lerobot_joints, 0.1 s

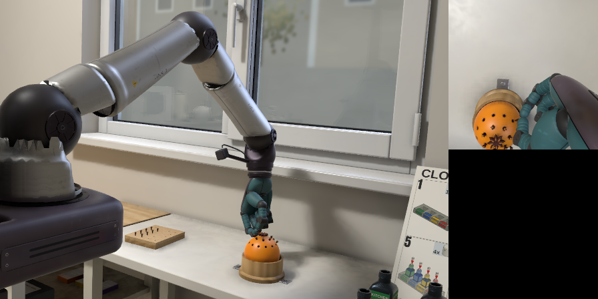R joints 4 63 4 62 -13 63 -52, 598 -74 82, -43 -61 -67, 34 58 -74, 0, tips 18 38 106, 19 53 108, 6 44 65, -10 42 57, -21 41 52. Torso joints 693. Base. Camera -366 -612 410, 82 56 -12, 56 -82 5
{"j1.pos": 4.4, "j2.pos": 63.1, "j3.pos": 4.2, "j4.pos": 62.1, "j5.pos": -13.3, "j6.pos": 62.8, "j7.pos": -52.2, "grip.pos": 0, "thumb_x.pos": 17.6, "thumb_y.pos": 37.9, "thumb_z.pos": 106.2, "index_x.pos": 19.3, "index_y.pos": 53.0, "index_z.pos": 108.2, "middle_x.pos": 6.4, "middle_y.pos": 44.1, "middle_z.pos": 64.7, "ring_x.pos": -9.8, "ring_y.pos": 41.5, "ring_z.pos": 57.5, "little_x.pos": -21.5, "little_y.pos": 41.3, "little_z.pos": 52.1, "t1.pos": 693.2, "forward.pos": 0.0, "left.pos": 0.0, "turn_left.pos": 0.0}

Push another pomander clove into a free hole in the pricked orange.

{"j1.pos": 4.6, "j2.pos": 63.0, "j3.pos": 4.2, "j4.pos": 63.1, "j5.pos": -13.4, "j6.pos": 62.0, "j7.pos": -52.3, "grip.pos": 0, "thumb_x.pos": 17.7, "thumb_y.pos": 41.6, "thumb_z.pos": 104.3, "index_x.pos": 19.8, "index_y.pos": 49.4, "index_z.pos": 106.2, "middle_x.pos": 6.3, "middle_y.pos": 44.1, "middle_z.pos": 65.5, "ring_x.pos": -10.0, "ring_y.pos": 41.3, "ring_z.pos": 57.7, "little_x.pos": -21.2, "little_y.pos": 40.6, "little_z.pos": 52.6, "t1.pos": 693.2, "forward.pos": 0.0, "left.pos": 0.1, "turn_left.pos": 0.0}
